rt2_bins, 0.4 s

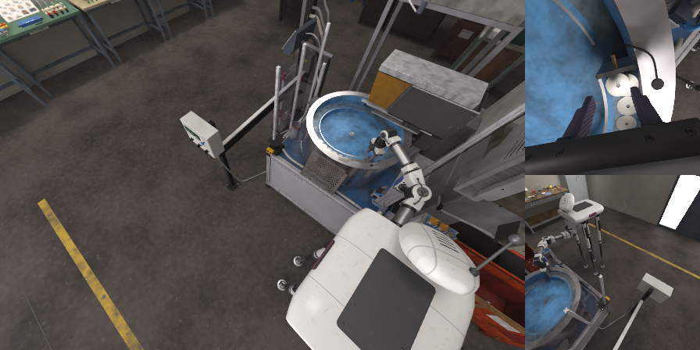R 808 297 147, 2 1 -100, -71 -71 -2, 54. Base. Camera -214 325 1235, 34 33 -88, 68 -73 -1

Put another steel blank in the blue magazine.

0 134 135 105 128 128 128 131 128 128 128
